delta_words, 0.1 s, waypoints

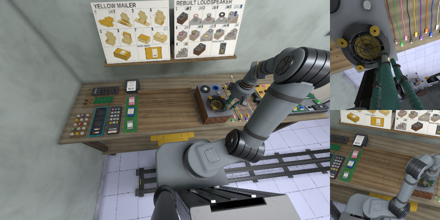R 426 624 412, 1 100 0, 87 0 50, 35. Base. Camera 1613, 0 85 53, 100 0 0

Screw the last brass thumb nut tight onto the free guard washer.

R right 0 ccw 22 close 19 B500499500
